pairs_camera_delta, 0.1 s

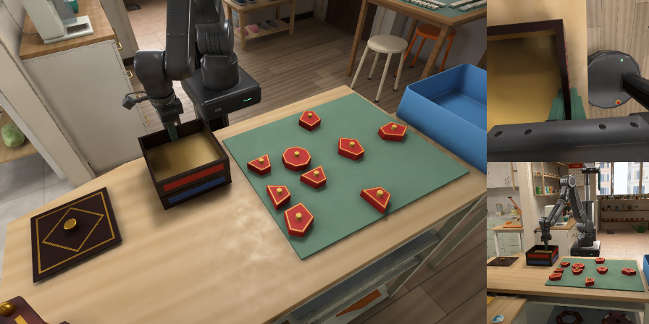R -210 -78 845, 4 69 72, -45 -63 63, 8. Base. Camera 616, -6 -69 -72

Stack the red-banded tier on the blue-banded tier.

position x=-1 y=+2 z=+2 rotation rx=-1.0 ry=+0.8 rz=-0.7 grip=-8 | base forward=+0 left=+0 turn_left=+0.0
